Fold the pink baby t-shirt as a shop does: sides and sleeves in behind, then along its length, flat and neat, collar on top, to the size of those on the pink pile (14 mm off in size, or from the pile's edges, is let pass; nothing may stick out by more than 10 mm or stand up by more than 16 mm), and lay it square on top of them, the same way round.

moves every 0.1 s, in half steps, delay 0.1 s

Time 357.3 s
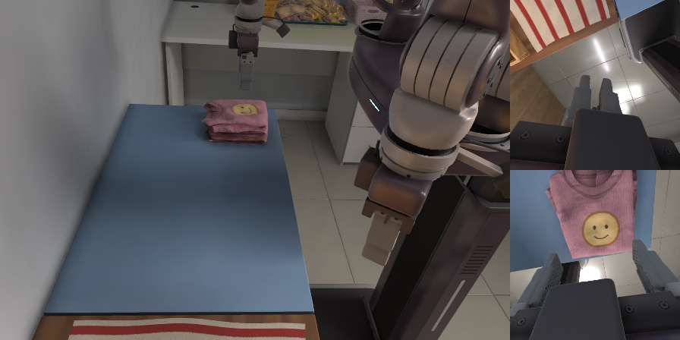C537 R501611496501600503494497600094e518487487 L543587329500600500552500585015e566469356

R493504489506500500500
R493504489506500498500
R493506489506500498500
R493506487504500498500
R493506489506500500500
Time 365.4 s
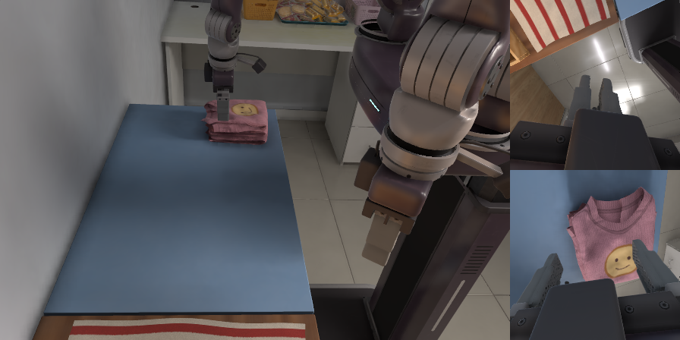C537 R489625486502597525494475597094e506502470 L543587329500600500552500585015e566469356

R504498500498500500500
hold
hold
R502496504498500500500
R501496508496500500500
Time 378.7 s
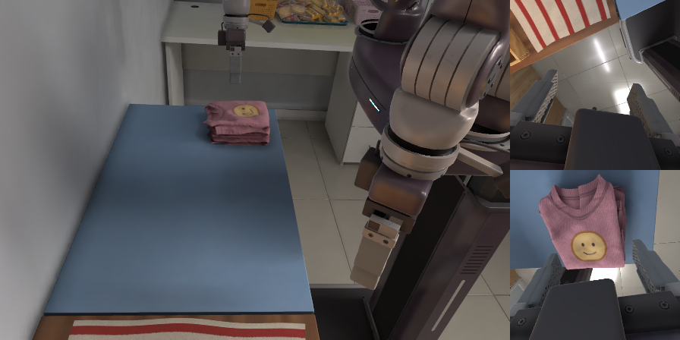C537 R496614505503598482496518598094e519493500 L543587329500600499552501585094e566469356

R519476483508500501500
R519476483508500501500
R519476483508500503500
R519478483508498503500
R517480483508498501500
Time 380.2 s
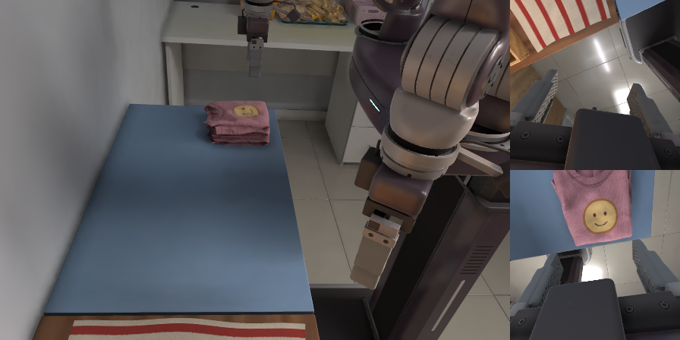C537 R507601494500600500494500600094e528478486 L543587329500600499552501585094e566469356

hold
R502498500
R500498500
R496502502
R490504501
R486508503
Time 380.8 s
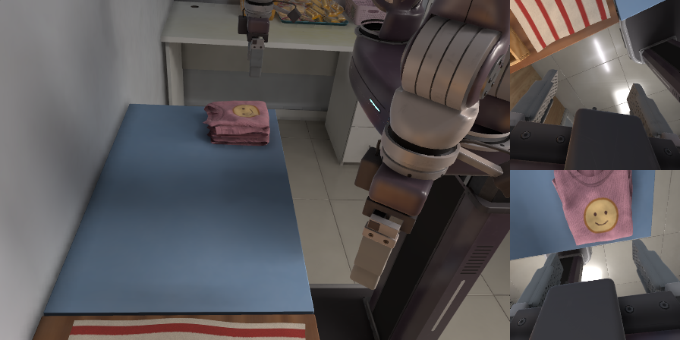C537 R507602494500600500494500600094e527479486 L543587329500600499552501585094e566469356

R482508503500500500497
R482510503
R480510502
R480512502
R478514504500500502496
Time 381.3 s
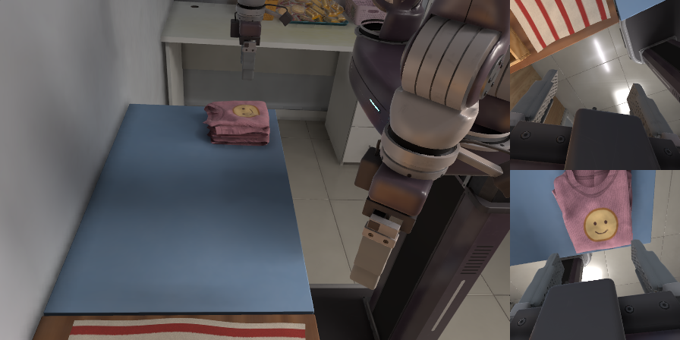C537 R501604495501600500494500600091e523482486 L543587329500600499552501585094e566469356

R478516504
R476516504
R476518502
R476520502502500500497
R476520502
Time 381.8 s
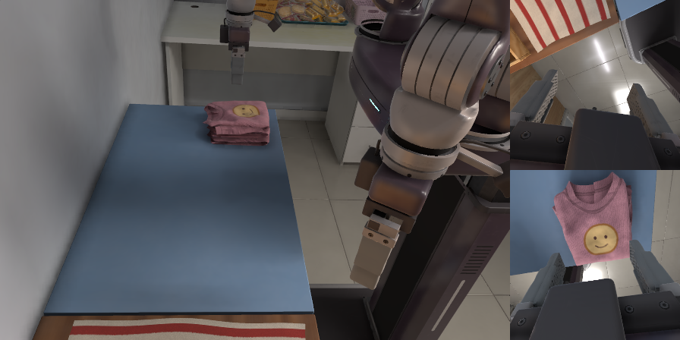C537 R495609496500600500494500600084e518488487 L543587329500600499552501585094e566469356

R476520502
R478522502
R478522502500500502496
R480524500
R480524500
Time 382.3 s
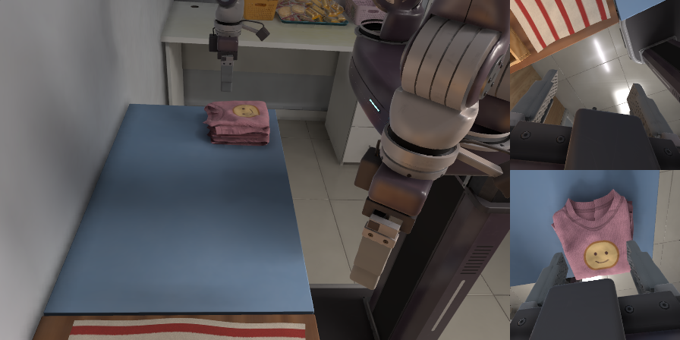C537 R488615496500600501494499600080e513494487 L543587329500600499552501585094e566469356

R480524500
R480524500
R480524500
R482526499500500500497
R482526499
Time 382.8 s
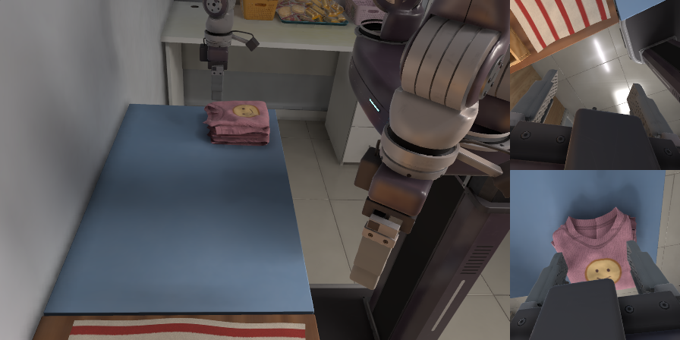C537 R483622496500600501494499600080e508502487 L543587329500600499552501585094e566469356

R484528499
R486526499
R490526499
R492526499
R496524500
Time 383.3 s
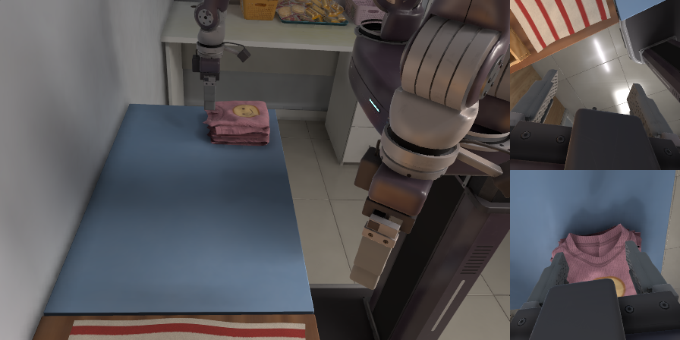C537 R479630496501600501494500600077e504509488 L543587329500600499552501585094e566469356

R500522500
R502522500
R502522500
R502518500
R502516500
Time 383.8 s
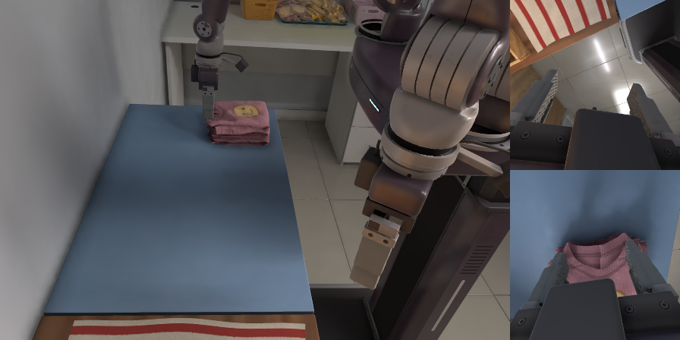C537 R478636496501600501494500600077e503515488 L543587329500600499552501585094e566469356

R502514500
hold
hold
hold
hold
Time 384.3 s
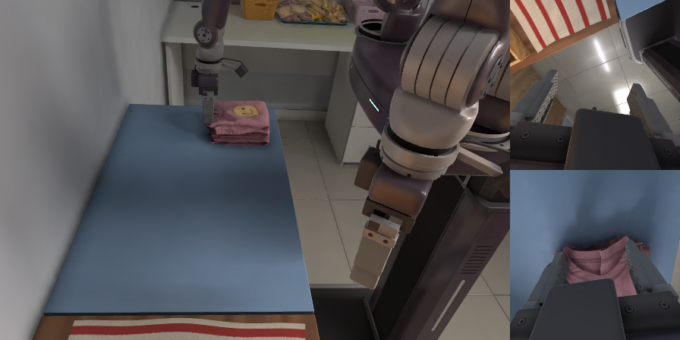C537 R478639496500600501494499600077e502516488 L543587329500600499552501585094e566469356

hold
R500500502
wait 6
R502500500
hold
hold
hold
hold
R502500500
hold
hold
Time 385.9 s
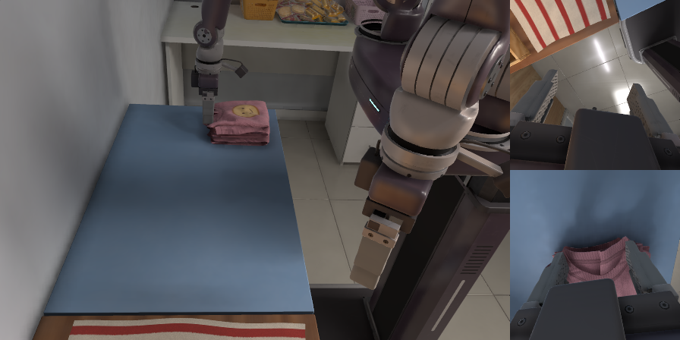C537 R478639496500600501494499600077e502517488 L543587329500600499552501585094e566469356

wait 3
R502500500500498502500
hold
R500502500
R500502500502500500500
hold
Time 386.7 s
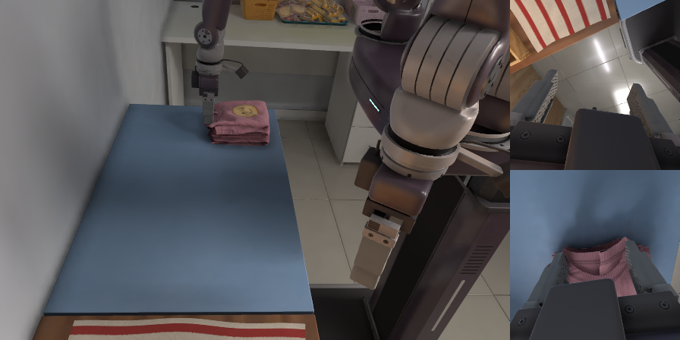C537 R478640496500600501494499600077e502517488 L543587329500600499552501585094e566469356

hold
hold
R504498500
R506498500
R506500500
R508500499
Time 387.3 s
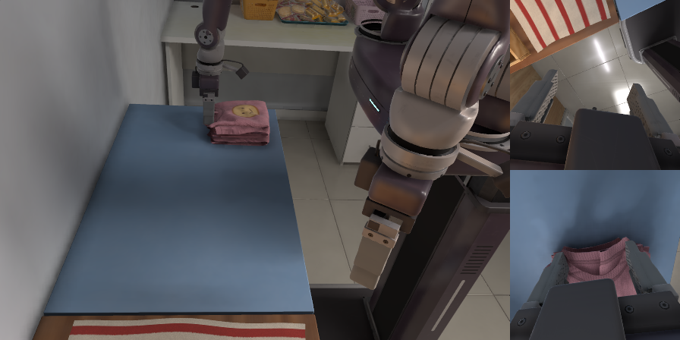C537 R478640496500600502494498600077e502517488 L543587329500600499552501585094e566469356

hold
R508498499500500500504
hold
R506498498
R506500498
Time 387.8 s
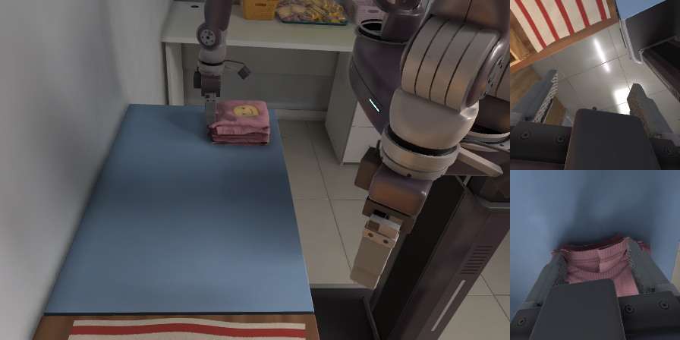C537 R480640496500600502494498600081e502517488 L543587329500600499552501585094e566469356

R506500498
R506498500
R506498500
R508498501
hold
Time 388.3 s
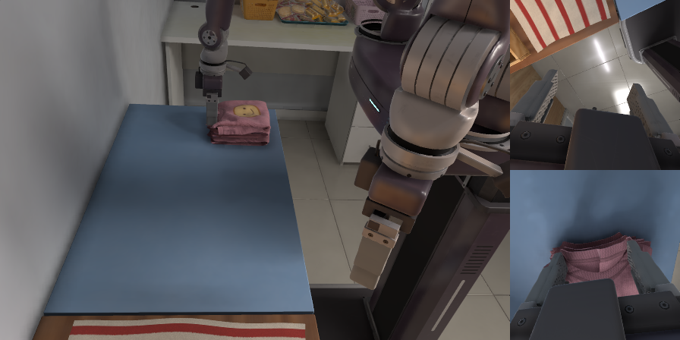C537 R481640496500600502494498600081e502516488 L543587329500600499552501585094e566469356

hold
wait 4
R502494500
R502488500
R502484500
R502482500
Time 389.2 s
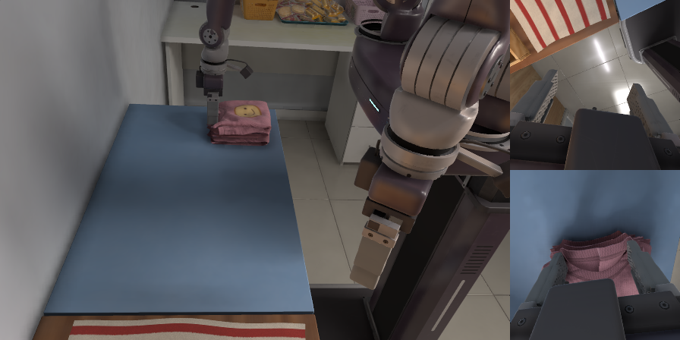C537 R481638496500600502494498600081e503514488 L543587329500600499552501585094e566469356

R502480500
R502480500
R502482498
R502482498502500500500
R502482498504500500500
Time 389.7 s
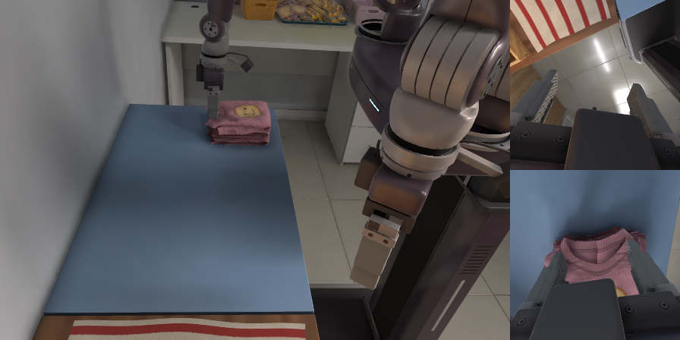C537 R481634496500600502494498600081e504510488 L543587329500600499552501585094e566469356

R506482496506500498503
R509482493506500498500
R509482489506500498500
R511482487506500498500
R511484487506500498500
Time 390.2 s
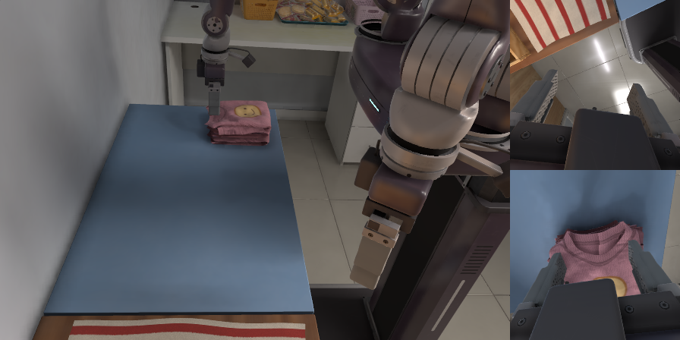C537 R482630494500600507493493600084e505506484 L543587329500600499552501585094e566469356

R513486487504500498500
R511486487506500498504
R513490487506500498500
R511494485506500498500
R511496487506500498500
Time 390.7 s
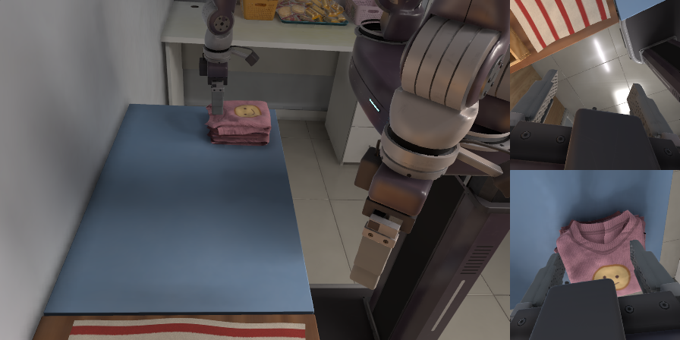C537 R485627491502599513493487599088e506503479 L543587329500600499552501585094e566469356

R509496489508498501500
R509498489508498503500
R507500489508498503503
R507500489508498503500
R507500489508498503500
